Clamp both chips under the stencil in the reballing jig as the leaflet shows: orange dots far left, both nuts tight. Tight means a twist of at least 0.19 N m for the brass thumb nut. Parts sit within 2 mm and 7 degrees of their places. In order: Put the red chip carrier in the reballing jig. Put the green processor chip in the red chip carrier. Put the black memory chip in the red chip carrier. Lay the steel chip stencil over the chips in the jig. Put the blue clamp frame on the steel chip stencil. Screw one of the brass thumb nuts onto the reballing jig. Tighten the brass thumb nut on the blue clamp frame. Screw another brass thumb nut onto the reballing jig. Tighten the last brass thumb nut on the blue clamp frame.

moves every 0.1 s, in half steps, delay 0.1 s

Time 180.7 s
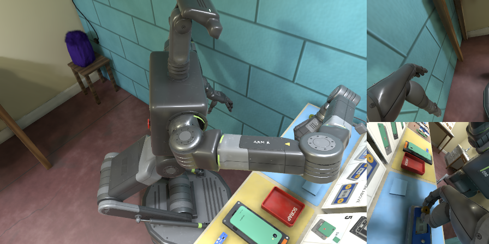C549 R591710388504600502408505461016t516528624i524558625m506560625r490543556l478542551e570645340 L527770501500600500400500492096t515512623i521394624m504394625r487393622l472396602e484669554

hold
hold
hold
hold
hold
R500498498
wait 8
R500500498
R500504498
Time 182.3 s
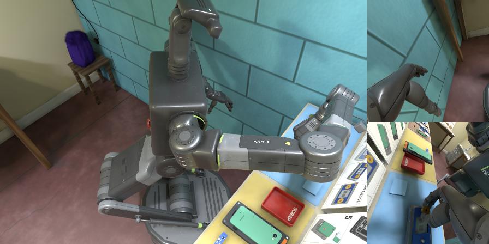C549 R591710388505600501408505461016t516528624i524558625m506560625r490543556l478542551e570645340 L527771501500600500400500492096t515512623i521394624m504394625r487393622l472396602e484669554

R500508498
R500508498
R500506498500500498500
hold
hold
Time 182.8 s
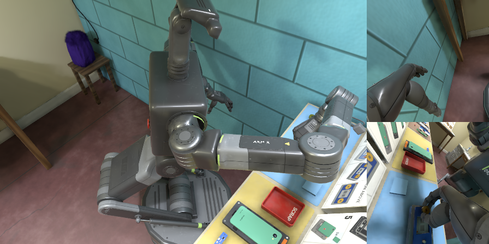C549 R591712388505600501408505461016t516528624i524558625m506560625r490543556l478542551e570646340 L527770501500600500400500492096t515512623i521394624m504394625r487393622l472396602e484669554

hold
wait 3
R502498498500528504500
R504498500500558508500e497506486
R504498500502592508500
R504498500502612502500e479504435
